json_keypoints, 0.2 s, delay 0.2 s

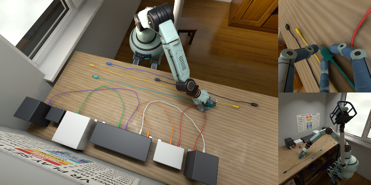R 403 544 800, -2 74 -67, 1 -67 -74, 29, tips 0 -23 147, 20 11 146, -20 11 146. Base. Camera 799 272 1649, -38 -18 -91, -31 95 -6
{"arm": {"points": [406.2, 454.7, 880.7, 403.1, 560.3, 818.7, 403.5, 527.2, 782.0], "thumb": [0.0, -23.1, 146.5], "index": [19.6, 10.6, 146.3], "middle": [-19.9, 11.1, 146.3]}, "base": [0.0, 0.0, 0.000]}

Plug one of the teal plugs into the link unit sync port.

{"arm": {"points": [406.2, 454.5, 878.4, 403.2, 557.0, 812.8, 403.4, 530.1, 783.0], "thumb": [0.0, -18.1, 146.5], "index": [15.6, 9.1, 146.2], "middle": [-15.9, 9.6, 146.2]}}
